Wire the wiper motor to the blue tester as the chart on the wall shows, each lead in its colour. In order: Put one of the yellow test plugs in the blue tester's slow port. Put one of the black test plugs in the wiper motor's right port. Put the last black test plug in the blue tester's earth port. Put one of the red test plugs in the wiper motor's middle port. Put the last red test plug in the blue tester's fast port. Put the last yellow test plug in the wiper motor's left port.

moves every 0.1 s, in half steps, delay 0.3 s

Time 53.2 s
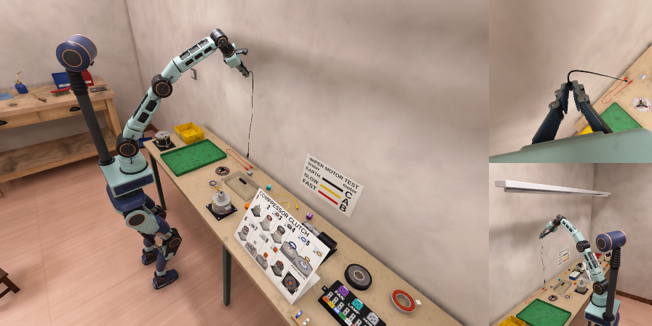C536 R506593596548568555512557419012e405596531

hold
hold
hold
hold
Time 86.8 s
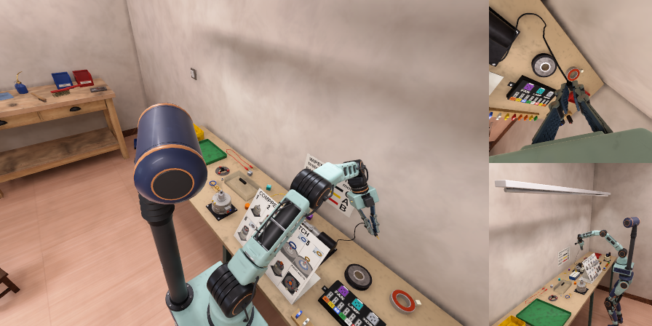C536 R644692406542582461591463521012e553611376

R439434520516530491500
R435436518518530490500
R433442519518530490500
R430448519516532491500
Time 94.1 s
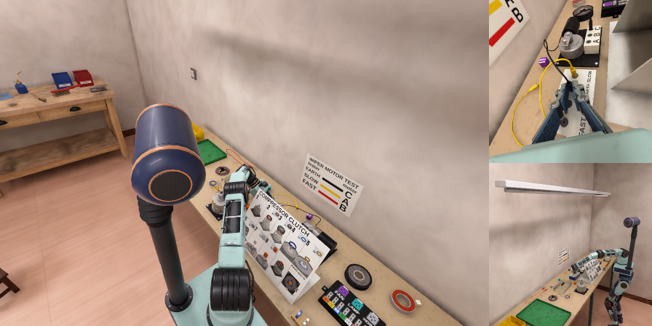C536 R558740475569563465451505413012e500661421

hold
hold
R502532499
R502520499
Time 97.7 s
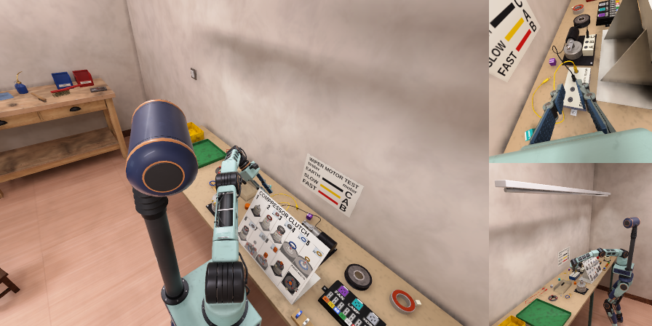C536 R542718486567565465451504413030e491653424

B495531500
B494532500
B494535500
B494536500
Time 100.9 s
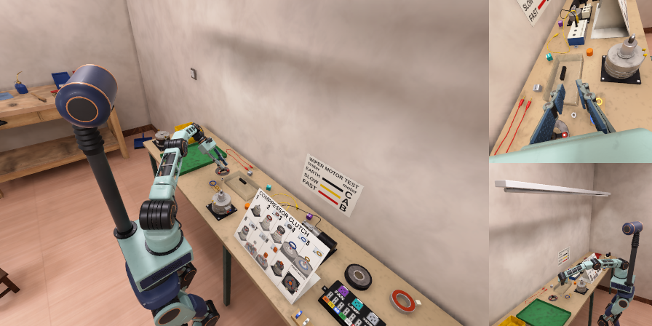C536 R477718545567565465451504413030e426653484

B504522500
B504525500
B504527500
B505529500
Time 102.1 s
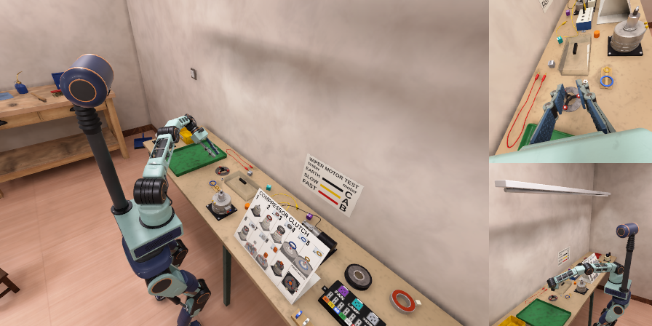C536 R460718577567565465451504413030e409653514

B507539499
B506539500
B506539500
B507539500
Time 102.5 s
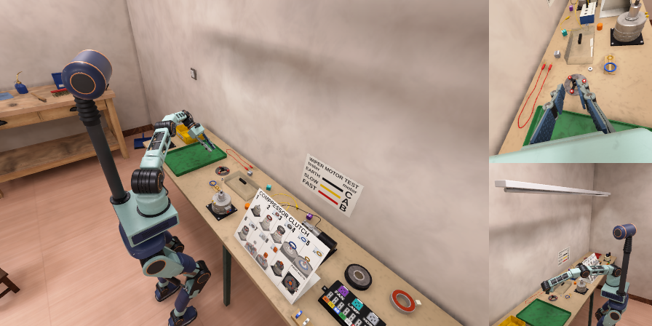C536 R452718592567565465451504413030e401653529

B507539500
B507537500
B506537500
B506537500
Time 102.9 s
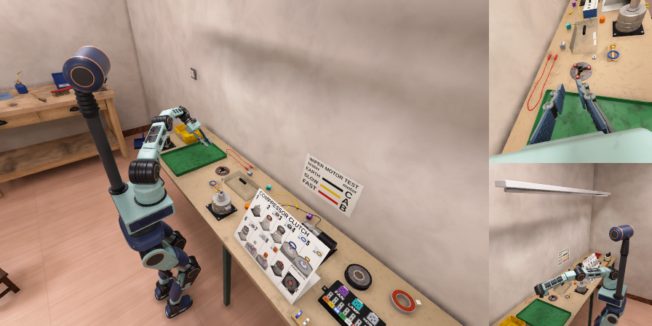C536 R443718608567565465451504413030e393653545

B506535500
B506534500
B506532500
B505531500
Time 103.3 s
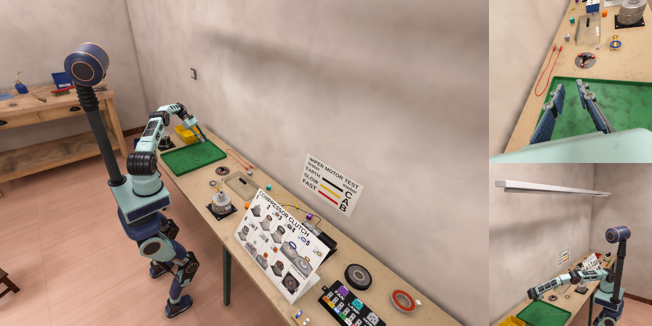C536 R436718622567565465451504413030e385653559

B505528500
B505526499
B504525499
B503522500
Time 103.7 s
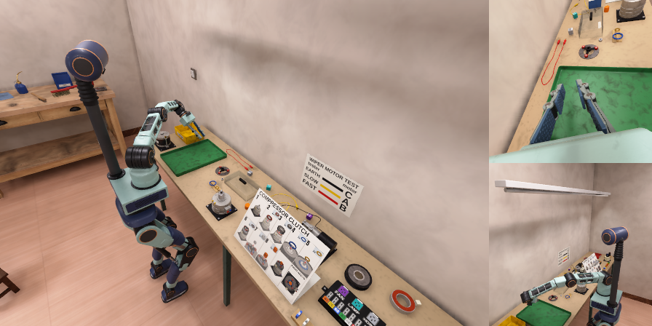C536 R430718633567565465451504413030e378653572

B503520500
B503517500
B503515500
B502512500
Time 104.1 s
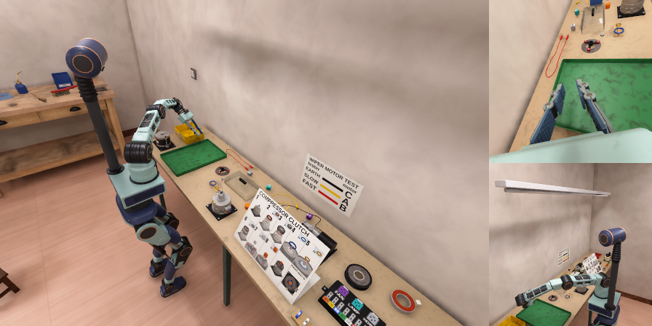C536 R424718644567565465451504413030e373653582

B502509500
B501506500
B501504500
hold
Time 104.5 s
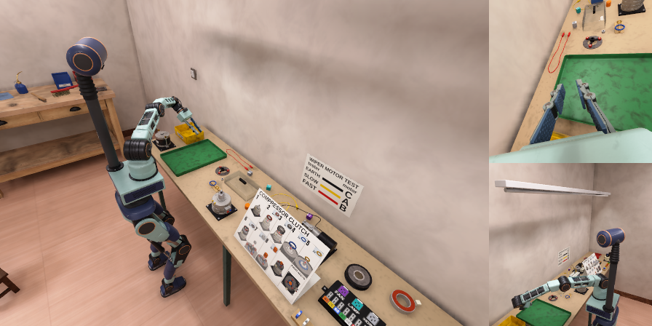C536 R421718649567565465451504413030e370653588

hold
hold
hold
hold
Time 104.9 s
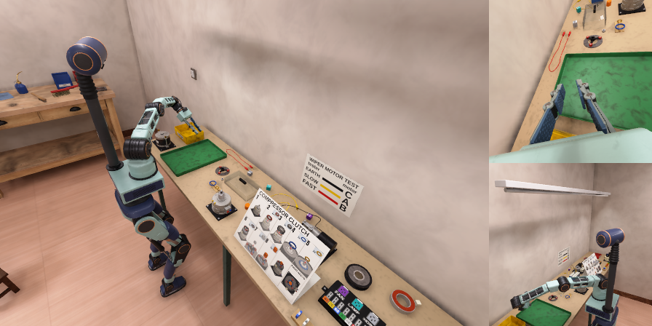C536 R420718651567565465451504413030e369653590

R511502498493494505500
R521506495488488511500
R532508493483482514500
R535510491480478516500
R538510488479478519500
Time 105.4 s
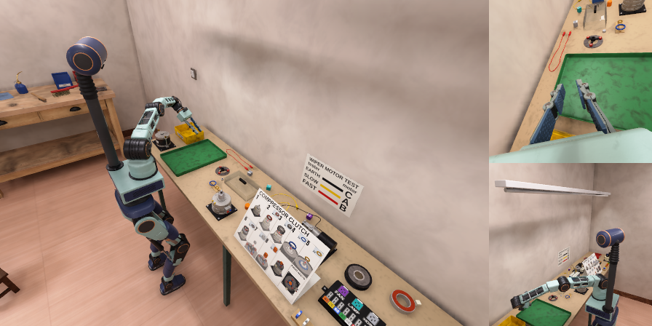C536 R421719650567565465452502412030e369653590

R541510489479476519500
R541510486478476517500
R539510486478476517500
R539510486481476518500
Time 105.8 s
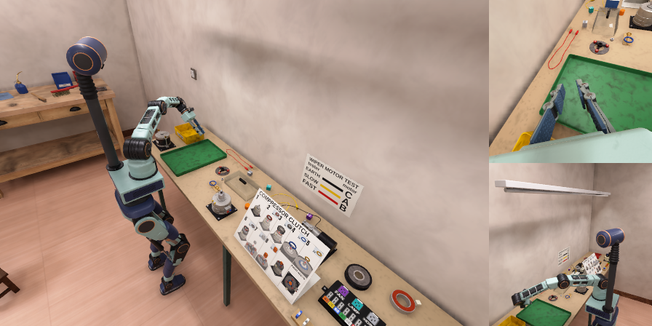C536 R427720649565568465465486408030e374649589

R540510485481476518500
R539510483478476517500
R538510484478478517500
R538510484480476516500
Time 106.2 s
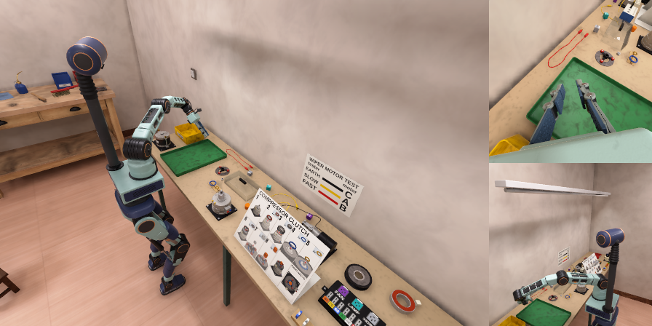C536 R438723645561571465488465407030e381645588

R538510484480476516500
R536510482480476516500
R537512480478476517500
R539510478478476517500
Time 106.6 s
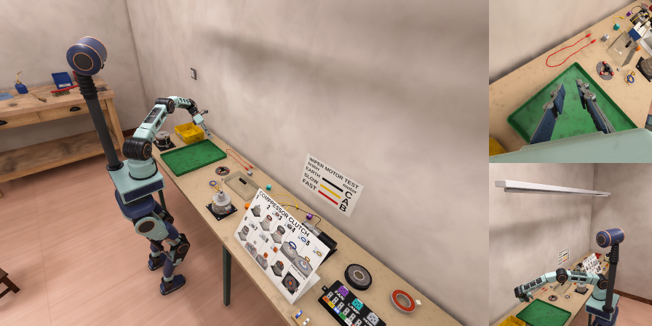C536 R446725642558573464510450414030e387644586

R537510480480476516500
R537510480480476516500
R536510478478476517500
R534512479478476517500
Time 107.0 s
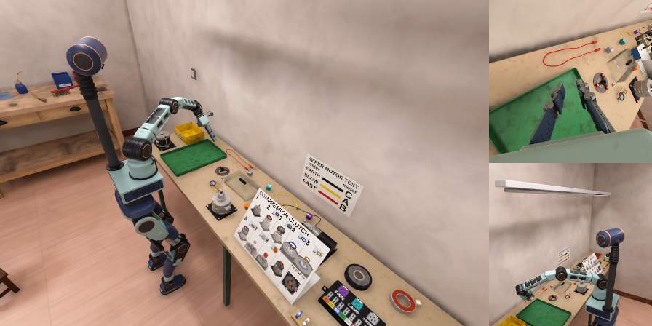C536 R454728637554575462532440427030e394644585

R536510478480476516500
R536510475479474515500
R536510475477474516500
R535510476478476517500
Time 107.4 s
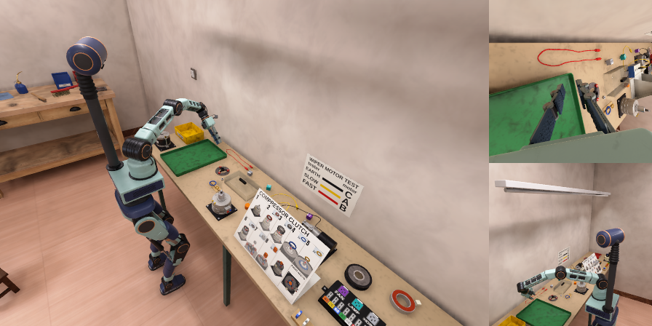C536 R461730633552575460550435443030e400646584

R535510476480476516500
R534510475479476515500
R534510475479476515500
R535508476479476515500
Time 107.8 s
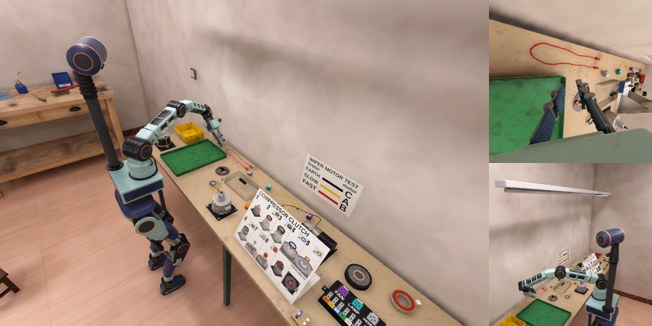C536 R470732627550575457569435468030e405647582

R534508475477476516500
R534510475477476516500
R534510475477476516500
R534508475477476516500
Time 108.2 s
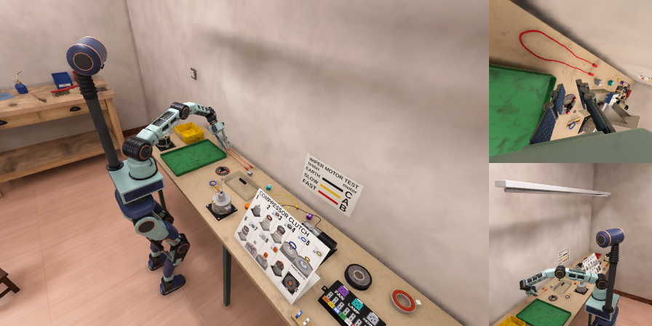C536 R478734622549573453580441492030e410649580

R532510473479476515500
R531510474479476515500
R532508476477476516500
R534510475477478516500
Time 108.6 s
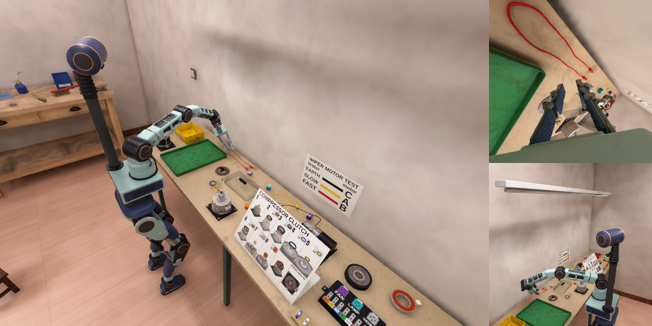C536 R485736616549571449586453517030e414653579

R532510473477478516500
R532508473477476516500
R532508476476476514500
R530508477476476514500
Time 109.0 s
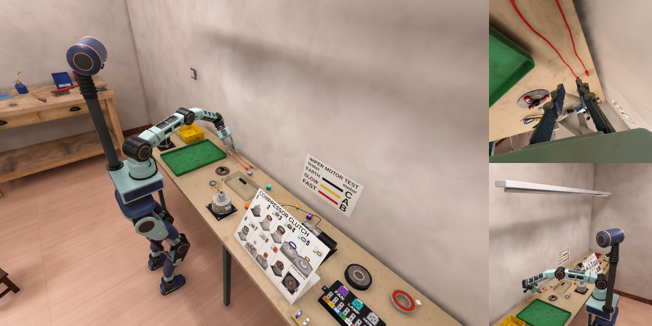C536 R492738610549568446586469540030e418657578

R530508477477478516500
R525508480482482512500
R518506488486488507500
R508502494492494503500
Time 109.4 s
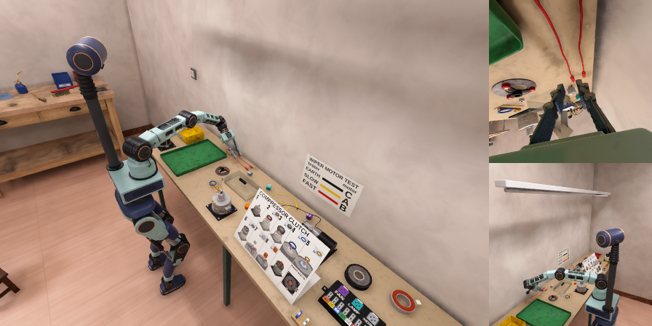C536 R499740605551564443580488559030e421660576

R502500499498498501500
hold
hold
R511510485
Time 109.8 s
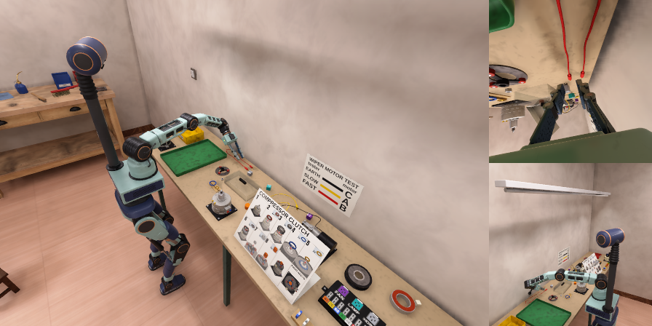C536 R503741602552561441575500567030e422664575

R525518469500502500500
R536524456
R538526457500502500500
R533528463
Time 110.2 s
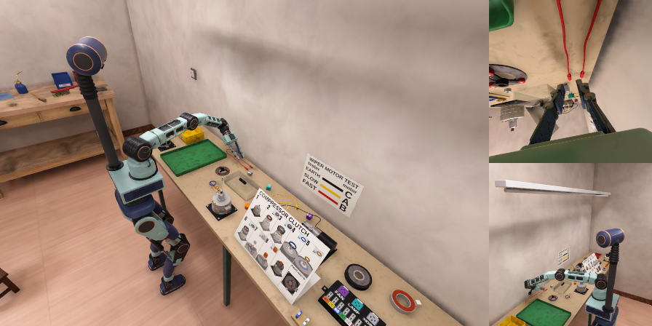C536 R503741602553562442574500567030e423663575

R522528473
R513526484
R507522493
R503520498
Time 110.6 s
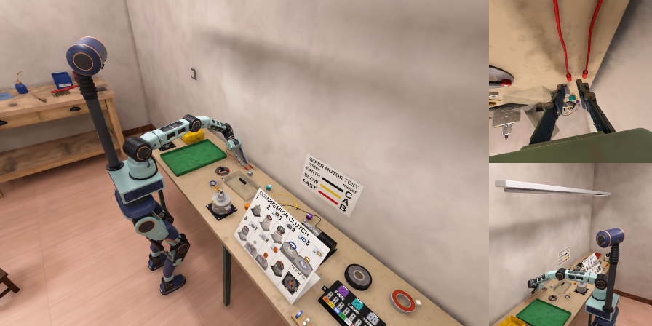C536 R512748592551562440576500566030e428665572

R502518499
R500510500
hold
hold
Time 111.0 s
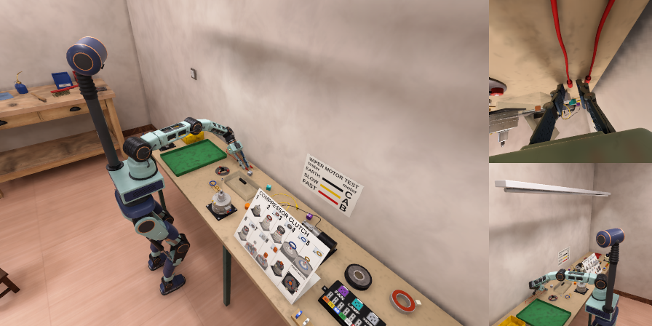C536 R514753589552561440575500566030e429669571

R499508498501500502490
R499508498501500502490
R499508498501500502490
R498508501500500500490
R498508501500500500490
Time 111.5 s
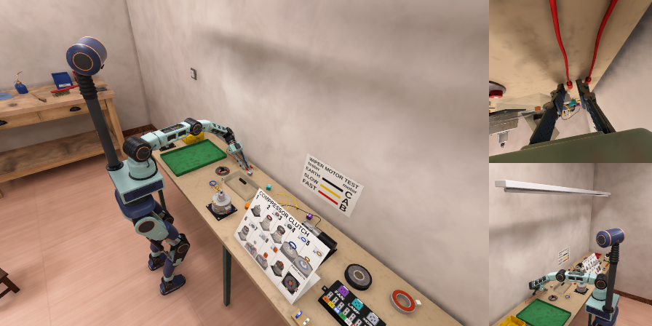C536 R514753589552561440575500566030e429669571

R499508503501500502485
hold
hold
R500494500
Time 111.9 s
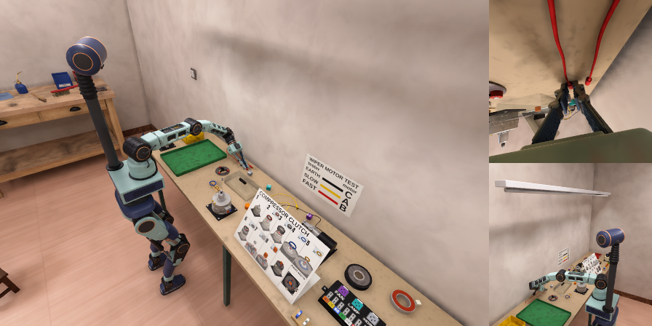C536 R514753589552561440576500566013e429670571

R500474500503502501500
R500450500508508502500e514452488
R498436501516516501500
R500432500521522503500
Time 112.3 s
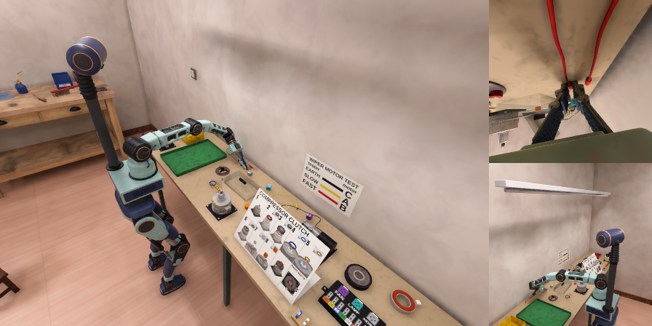C536 R514753589552561440576500565012e429669571

R498434501526526502500
R498434501526528502500
R498434501526526502500
R498434501526526502500
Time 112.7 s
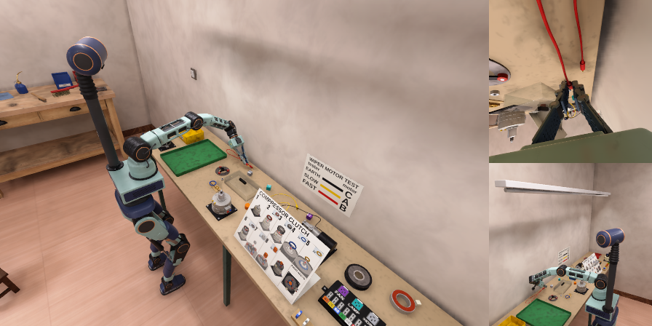C536 R514741589545568442582494557012e431657568

R497436499526526502500
R498434501526526502500
R498434501526526502500
R499434503526526502500
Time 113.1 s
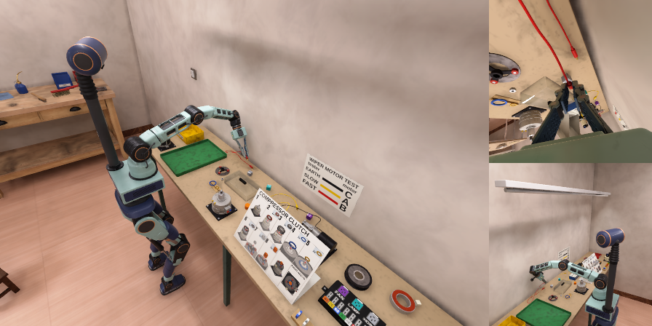C536 R513726589534579449591485538012e434645562

R498434501526526502500
R498434501524526503500
R501432502526526502500
R502434503526526502500
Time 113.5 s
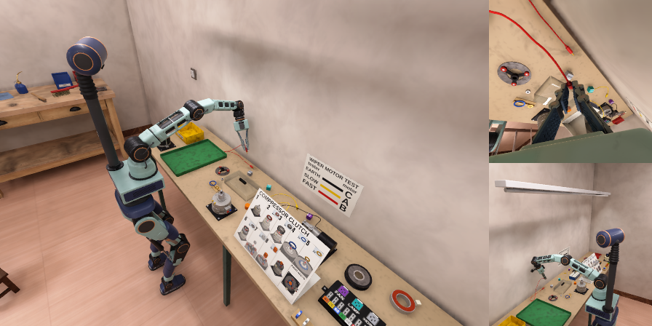C536 R513711590524589461597481515012e436635555

R499432503526526502500
R501432502524524503500
R501428502524524503500
R501430504526526502500
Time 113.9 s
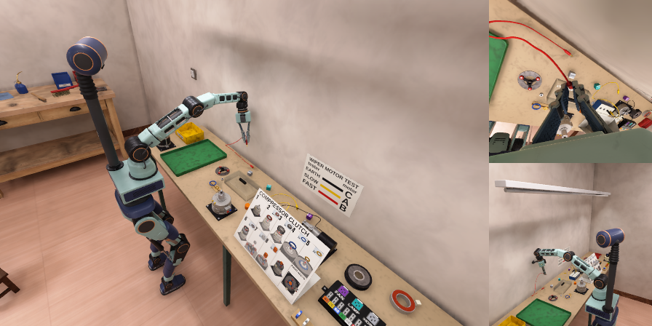C536 R513697590516595475598481492012e437627548

R501430504526526502500
R499438503521522503500
R501452502517518503500
R501470502511512502500
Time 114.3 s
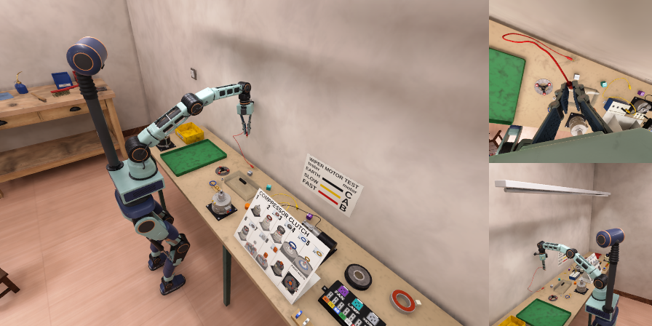C536 R513681591512599491594486470012e437621542

R500488500
hold
hold
hold
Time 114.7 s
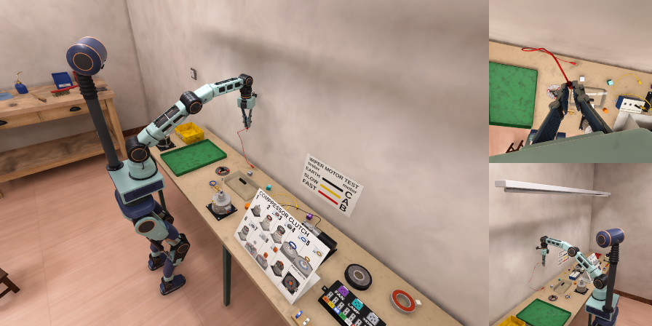C536 R513671591510600502590492456012e437618538

hold
hold
hold
hold
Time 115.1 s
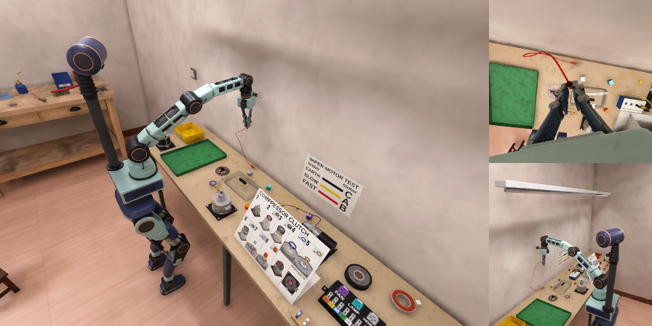C536 R513670591509600502589493456012e437618538

hold
R500490500504502499500
R501480502507506500500
R500468500510510500500
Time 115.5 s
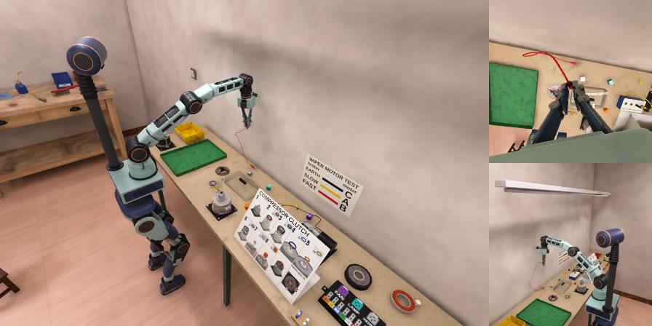C536 R513670591510600502589493456012e437618538

R499464503513512501500
R499462503514514503500
R501460502514514503500
R499456503514514503500
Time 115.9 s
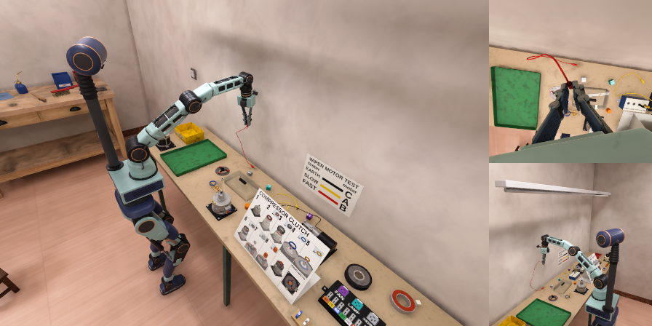C536 R513666591510599507587495452012e436616536

R498448504516516501500
R498438504520520501500
R499430503524522503500
R498422504525524505500
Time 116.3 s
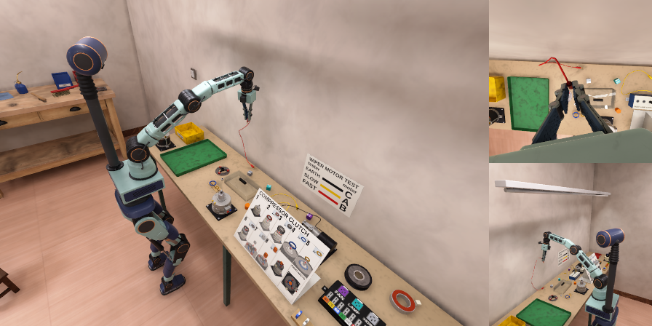C536 R513657592509598516582502442012e436614534

R499420506525526505500
R499418506527526504500
R498416504527526504500
R498418501527526504500
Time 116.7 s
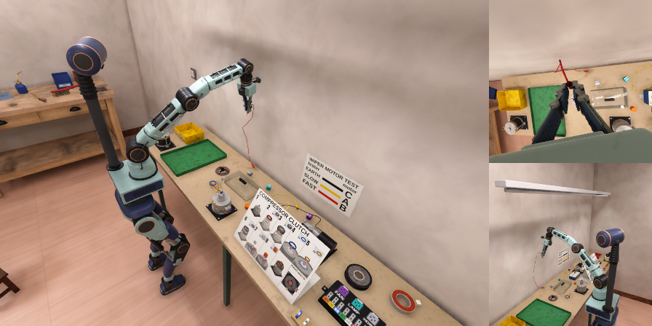C536 R512643593511595530571514431012e435610529

R500422500525526505500
R501422494525526505500
R504424492525526505500
R507424488525526505500
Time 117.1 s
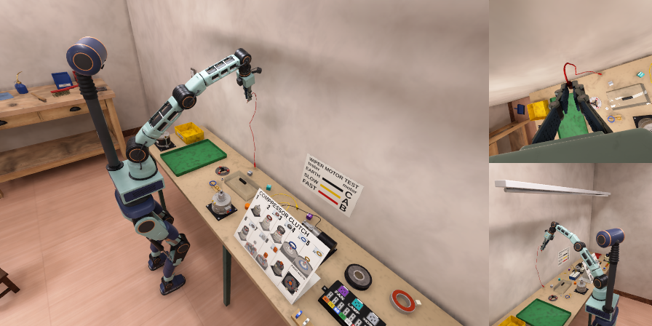C536 R511624594517587546556530423012e432605525

R508426487525528505500
R512430482524528503500
R513430479523528501500
R513440479519524504500
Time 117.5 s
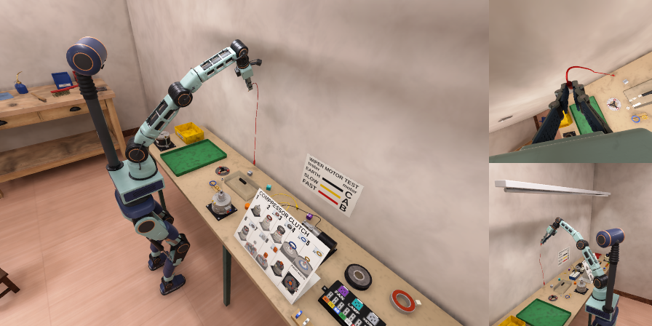C536 R512610592523580556540545420012e429600520

R512448482517522503500
R513458484517518503500
R510464483514514503500
R512468482511514502500
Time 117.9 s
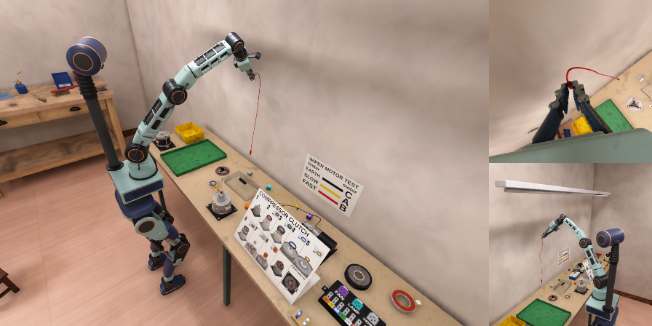C536 R514593588535569564521561423012e425596515

R513472484508514502500
R511474485510514500500
R511476485510512500500
R508482487506508501500
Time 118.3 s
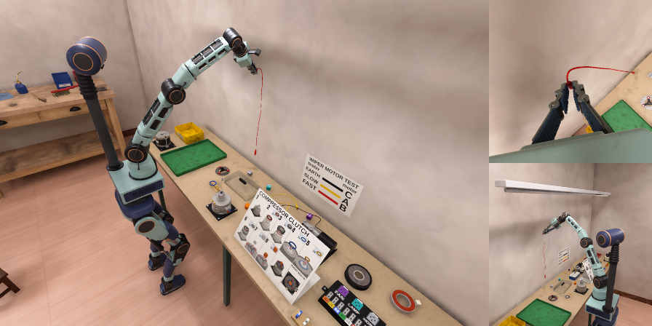C536 R517585584541563566510569428012e423595513

R505492494503506501500
R504498499
hold
hold
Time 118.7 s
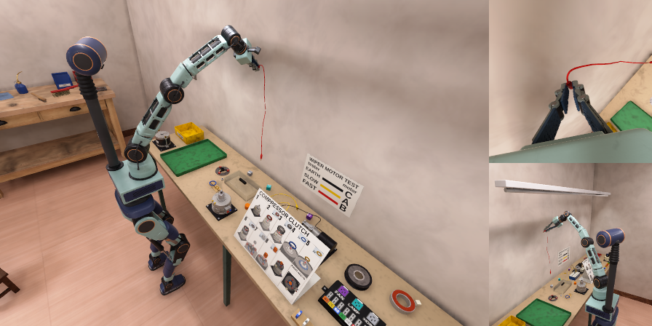C536 R519579580546559566503573432012e423594512

R500502500
hold
hold
hold
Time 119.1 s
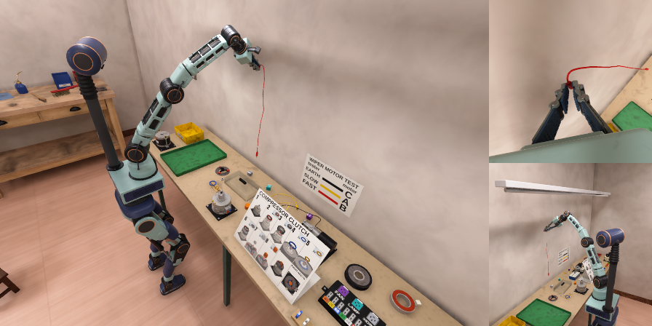C536 R520579580547559566502574433012e422594512

hold
hold
hold
hold
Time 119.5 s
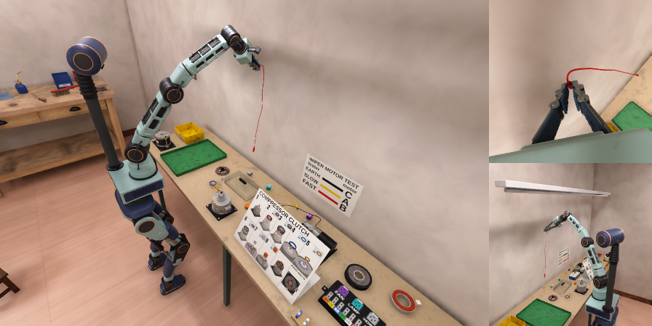C536 R519579580547559566502574432012e422593512

hold
hold
hold
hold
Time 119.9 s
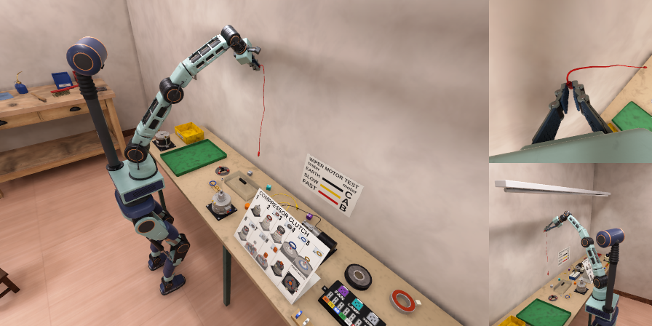C536 R519579580547559566502574432012e422593512

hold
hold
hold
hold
